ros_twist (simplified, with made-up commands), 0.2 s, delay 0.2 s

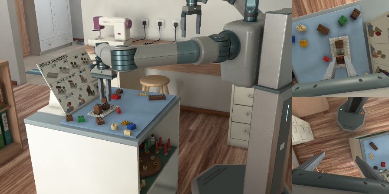R 507 -127 330, 0 0 -100, 0 100 0, 128. L 549 512 76, 0 0 -100, 96 29 0, 30. Camera -719 1439 685, 67 -65 -36, -70 -72 -2

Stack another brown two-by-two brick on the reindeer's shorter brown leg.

right_twist: {linear: {x: 0.000, y: 0.000, z: 0.000}, angular: {x: 0.00, y: 0.00, z: 0.00}}
right_gripper: {position: 0.128}
left_twist: {linear: {x: -0.002, y: -0.001, z: -0.002}, angular: {x: 0.00, y: 0.00, z: 0.00}}
left_gripper: {position: 0.001}
